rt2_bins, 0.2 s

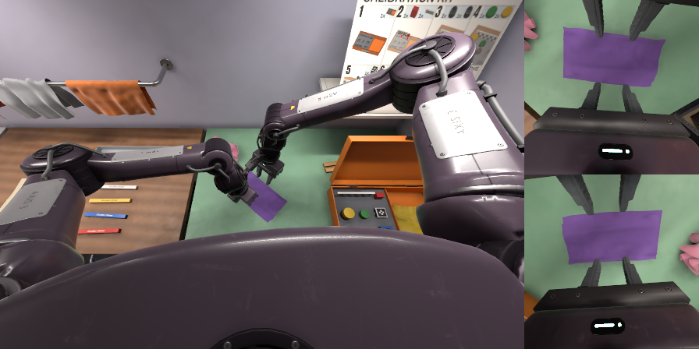R 431 -44 93, -13 15 -98, 73 68 0, 40. L 364 26 93, 14 -15 -98, -73 -69 0, 40. Base. Head -6 62. Camera 120 -6 712, 47 -5 -88, -10 -99 0

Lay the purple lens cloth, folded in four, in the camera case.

0 129 128 106 128 129 126 163 131 127 107 125 125 125 162 128 128 128 128 128
